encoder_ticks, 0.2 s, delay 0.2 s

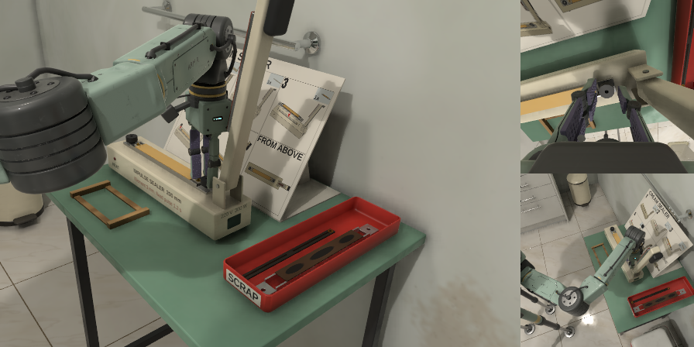R joints 81 101 -85 88 102 -95 46, 676 -323 100, 0 0 -100, -62 -79 -1, 35. Torso joints 532. Base. Camera 11 -690 477, 83 33 -44, 39 -92 5
2969,3202,1084,3052,3204,963,2577,35,532,0,0,2048

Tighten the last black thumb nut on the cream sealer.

2964,3176,1109,3051,3173,937,2002,35,532,0,0,2048
